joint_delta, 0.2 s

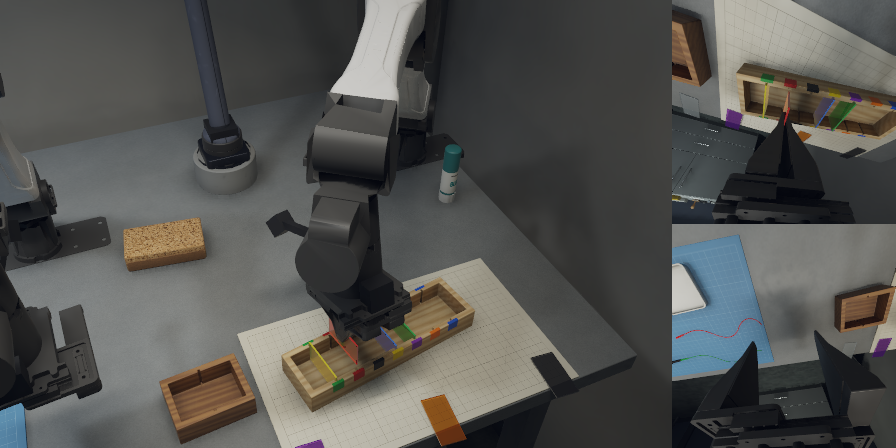R joints 0 25 75 80 87 -3, 397 -293 114, -1 5 -100, -5 100 5, 75. L joints 37 39 64 66 98 45, 423 23 61, 24 0 -97, -16 99 -3, 1. Camera 871 -176 656, -69 30 -66, 39 92 0

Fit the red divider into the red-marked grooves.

L500503500499498500499
